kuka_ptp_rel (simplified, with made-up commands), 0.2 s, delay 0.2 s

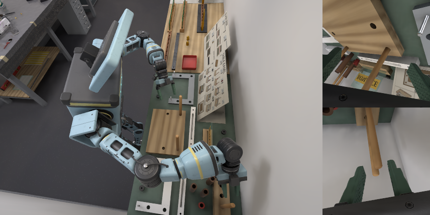R joints 120 46 -105 62 -118 98 -83, 588 -555 280, 4 -64 -77, 100 6 0, 38. L joints 82 53 -80 129 -102 47 -157, 378 68 138, 14 -69 -71, 79 51 -34, 110. Torso joints 485. Base. Camera 372 -605 1084, -4 52 -85, 99 -7 -9

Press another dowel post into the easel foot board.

R: PTP_REL {A1 -1.54, A2 0.58, A3 -0.26, A4 -1.30, A5 -0.33, A6 -2.34, A7 -0.51}
